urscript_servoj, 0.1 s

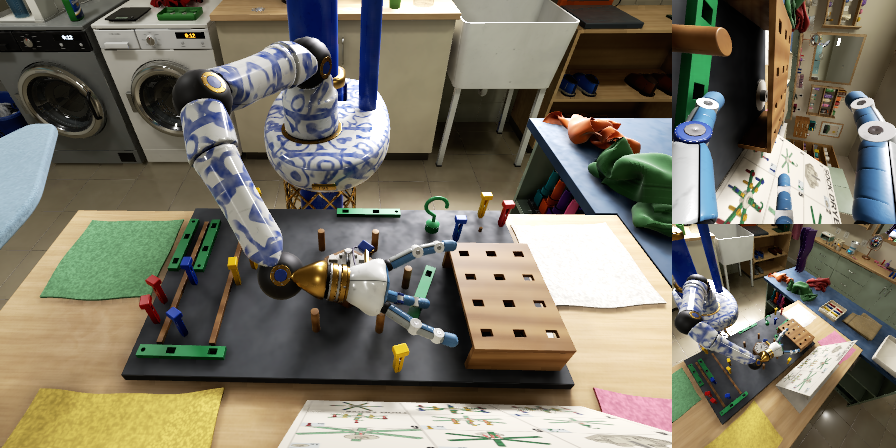R joints 32 77 51 82 40 53 -103, 596 239 107, 2 99 -16, 43 14 89, 142, tips 0 -80 147, 71 41 147, -71 41 147. Torso joints 532. Base. Camera 966 90 614, -73 -2 -69, -2 100 -1
servoj([0.5526, 1.3446, 0.8822, 1.4334, 0.6912, 0.9189, -1.7952])
rq_move(0)
set_thumb([0.000, -0.080, 0.147])
set_index([0.071, 0.041, 0.147])
set_middle([-0.071, 0.041, 0.147])
set_torso([0.532])
set_base([0.000, 0.000, 0.0000])

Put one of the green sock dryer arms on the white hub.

servoj([0.5487, 1.3246, 0.8826, 1.4288, 0.6859, 0.9291, -1.7776])
set_thumb([0.000, -0.090, 0.143])
set_base([0.000, 0.000, 0.0003])
